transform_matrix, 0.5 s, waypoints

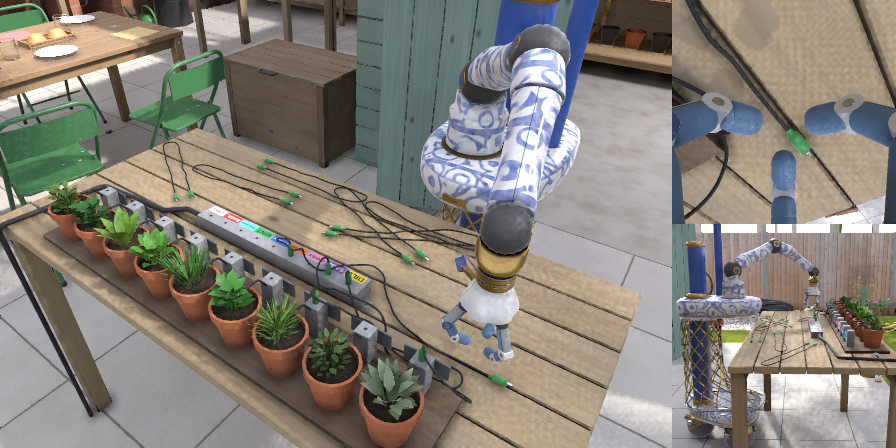R 569 261 51, -1 0 -100, -46 89 1, 32, tips 0 -24 133, 21 12 133, -21 12 133. Base. Camera 1185 421 736, -64 -49 -58, -60 80 -1
matrix: -0.890 -0.456 -0.006 0.569 -0.456 0.890 0.003 0.261 0.004 0.005 -1.000 0.051; gripper: 0.032; thumb: 0.000 -0.024 0.133; index: 0.021 0.012 0.133; middle: -0.021 0.012 0.133
base: 0.000 0.000 0.000

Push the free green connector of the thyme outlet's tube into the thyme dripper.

matrix: -0.887 -0.462 0.005 0.573 -0.462 0.887 0.009 0.264 -0.009 0.006 -1.000 0.036; thumb: 0.000 -0.025 0.133; index: 0.020 0.012 0.133
